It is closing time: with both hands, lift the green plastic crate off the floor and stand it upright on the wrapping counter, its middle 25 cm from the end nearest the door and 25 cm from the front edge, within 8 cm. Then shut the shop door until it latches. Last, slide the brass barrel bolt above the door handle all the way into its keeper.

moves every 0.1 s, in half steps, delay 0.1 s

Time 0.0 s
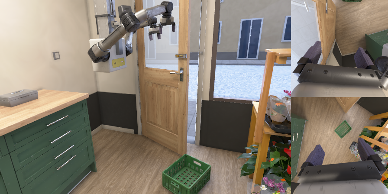C518 R540487626504595530597489522094e473470571 L521499729514599496421508440094e456467786

hold
B501500497
B504500490
B508500481
B512500471
B515501461
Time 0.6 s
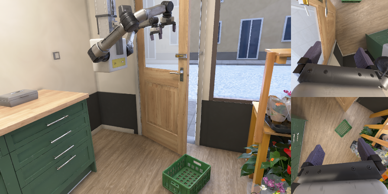C518 R540487620505595529598489518094e472471569 L525499724514599495418508443094e461467784

B519501453
B522501445
B525503439
B528505433
B530507428
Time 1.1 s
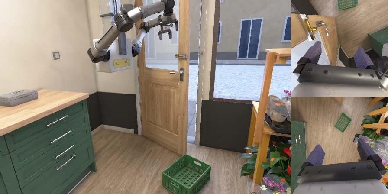C518 R541487592511595528599489497094e464471555 L547499696512599493408508461094e494467769

B531509424
B532511421
B532513420
B531515421
B530517422
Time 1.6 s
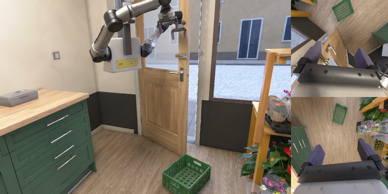C518 R534487554519595523594489468094e450471542 L571499652510599489401508489094e541467738

B528518424
B525518428
B522518433
B518517438
B515516445
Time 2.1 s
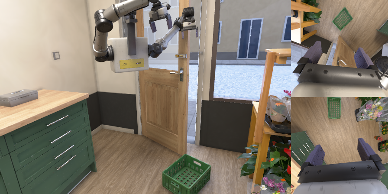C518 R521487526525595517582489444094e436471537 L583499610506599487402508517094e578467700

B513514453
B510512461
B507509470
B505506480
B502503490
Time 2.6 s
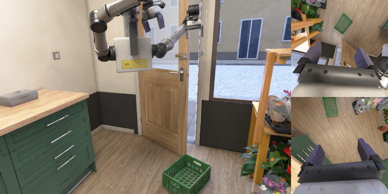C518 R511487515527595513572489432094e428471539 L585499588504599486406508532094e595467675

B502504500
B507510513
B514521528
B521531541
B528539551
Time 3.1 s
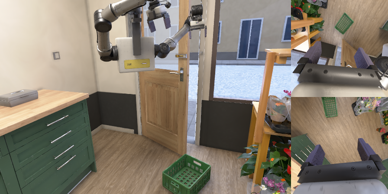C518 R523487514526595514575489435094e436471536 L594500591505599486404508527094e600467676

B534544559
B539546564
B542545565
B543542563
B540536558
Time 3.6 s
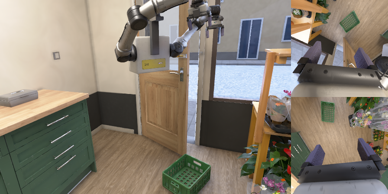C518 R580487516522595520588489454094e487471518 L631499607508599488400508505094e616468691

B535528549
B528519537
B518512524
B507505511
hold
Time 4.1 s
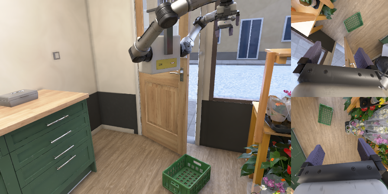C518 R613487521519595523594489468094e526471508 L650499618510599489401508490094e624468701

hold
hold
hold
hold
hold
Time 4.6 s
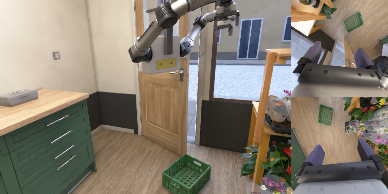C518 R612487521519595523594489468094e526470508 L649499619510599489401508490094e624467701

R500522504506500501460 L499528493497498510460
R502548508514502503460 L499560486491496520460
R503574511520502504460 L497586480489494528460
R504588514523504504460 L496602477487492532460
R506602515527506505467 L495612479485490535500e546572507
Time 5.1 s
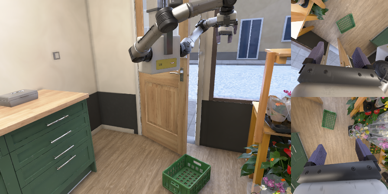C518 R613499523517593534594495466078e526476504 L649514615494598483401491486077e630474702

R507608513529510505500 L496616482485490535500e536568509
R507614513530514503500 L496614486485490531500e527556505
R506616510530516500500 L495612488486488529500
R504618509528518499500e484582466 L492606493488488526500
R505618507528520499500e481582472 L494602499490488522500
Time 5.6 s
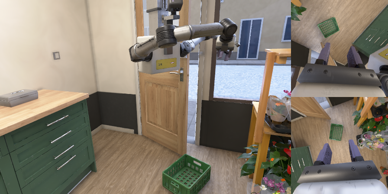C518 R615530527520581556589508455050e525497493 L648545611467589468411459480050e640492703

R505616507527522497500e479586475 L494598503490488518500
R503618506526526498500e478590479 L493596508491486516500
R502616505524528497500e474586481 L492592511493486512500
R500616504523530496500 L491588513495488509500
R497618505522530498500 L489588517496488507500
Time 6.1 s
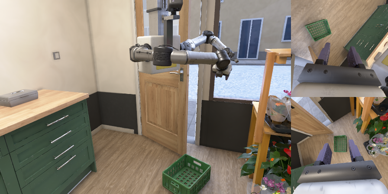C518 R616563528537565567577520439050e519521487 L646572612458579456421444474050e643498703

R496616507520532497500 L489586519495486504500
R493618508518534496500 L488584521496486503500
R491618509517536498500 L487584525498486499500
R488616509514538499500 L487584527499486497500
R484616512512538500500e475562512 L487584527500486496500
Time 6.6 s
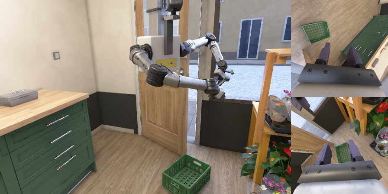C518 R614595531559552562554531422050e511545486 L642596618462577448427441466050e646505701

R479616514511540501500 L486584529500486491500
R475614516508540502500 L483582532501486489500
R471612520505540503500 L482582533502484488500
R466610525504542505500 L482584533503484486500
R462604527502542505500 L483584532502486483500
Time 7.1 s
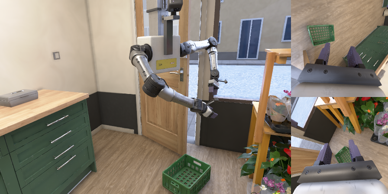C518 R607627536578549540521539410050e506561491 L638619626477580444427448455050e650514699

R457600529499540506500 L482582533503486481500
R449596534497540510500 L481584535504486480500
R443594542495540513500e500566541 L480586537505486478500
R437590548491540516500e472588551 L479586534505486475500
R431586551490538518500e468590558 L478588531505486475500
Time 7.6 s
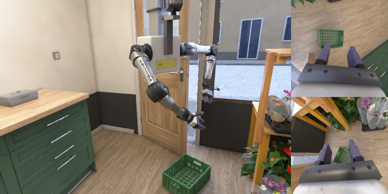C518 R593654545582556507483537409050e511572498 L633643635500584445426463444050e653531695

R426578555489536519500 L477588529505488473500
R424570559487534520500 L479584525505488473500
R421564564486534522500e470574575 L481584522504488472500
R418558567487532523500e462574582 L480584521504488472500
R416550566487530525500 L476578519505488475500
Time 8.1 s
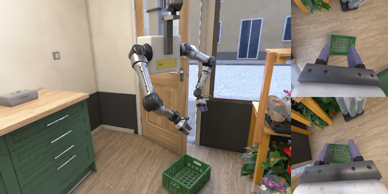C518 R572674562567570475448520417050e503594516 L627667642527582450426485434050e648556692

R422540562485526524500 L479572514504490477500
R439530553488520518500 L488558509502494480500
R453522540491516516500 L492542507501496485500
R474512522 L495524504502496492500
hold
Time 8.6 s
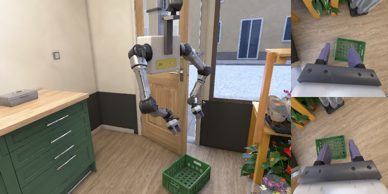C518 R554683576546577455430500428050e497606535 L622683645545577454430499429050e637576689

R501500498500500500500
hold
hold
R500504500 L497504501
R501508498e504508500 L500508500e495510504
